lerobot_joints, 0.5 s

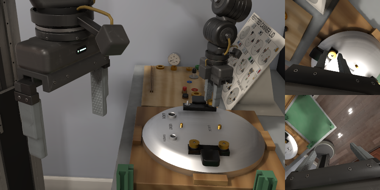R joints 100 44 -113 105 -73 3 150, 502 -329 335, 0 0 -100, 0 -100 0, 110. L joints 60 36 -91 81 -66 -20 2, 492 299 107, 0 0 -100, 79 -62 0, 34. Torso joints 944. Base. Camera 777 -625 567, -45 78 -43, 86 50 2
{"right_j1.pos": 100.3, "right_j2.pos": 44.0, "right_j3.pos": -113.3, "right_j4.pos": 105.4, "right_j5.pos": -72.5, "right_j6.pos": 2.9, "right_j7.pos": 150.4, "right_grip.pos": 100, "left_j1.pos": 59.9, "left_j2.pos": 36.4, "left_j3.pos": -91.3, "left_j4.pos": 80.6, "left_j5.pos": -66.0, "left_j6.pos": -20.1, "left_j7.pos": 2.0, "left_grip.pos": 30, "t1.pos": 944.0, "forward.pos": 0.0, "left.pos": 0.0, "turn_left.pos": 0.0}

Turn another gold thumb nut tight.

{"right_j1.pos": 100.2, "right_j2.pos": 44.0, "right_j3.pos": -113.3, "right_j4.pos": 105.4, "right_j5.pos": -72.5, "right_j6.pos": 2.8, "right_j7.pos": 150.3, "right_grip.pos": 100, "left_j1.pos": 53.9, "left_j2.pos": 36.1, "left_j3.pos": -79.6, "left_j4.pos": 79.2, "left_j5.pos": -71.6, "left_j6.pos": -25.6, "left_j7.pos": 62.8, "left_grip.pos": 30, "t1.pos": 944.8, "forward.pos": 0.1, "left.pos": 0.1, "turn_left.pos": 0.0}
